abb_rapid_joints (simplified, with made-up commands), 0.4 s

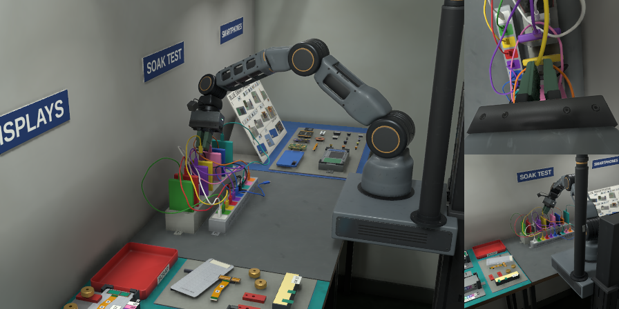R joints 10 46 72 34 73 -114, 615 3 200, -1 54 -84, 100 2 0, 10. Torso joints 576. Base. Camera -23 1650 802, 30 -89 -34, -95 -31 0
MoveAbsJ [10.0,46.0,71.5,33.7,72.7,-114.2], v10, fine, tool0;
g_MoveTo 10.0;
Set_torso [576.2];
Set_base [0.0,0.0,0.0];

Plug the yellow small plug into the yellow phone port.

MoveAbsJ [9.9,46.6,71.8,33.8,71.7,-114.4], v30, fine, tool0;
g_MoveTo 0.0;
Set_base [-0.1,0.0,0.0];
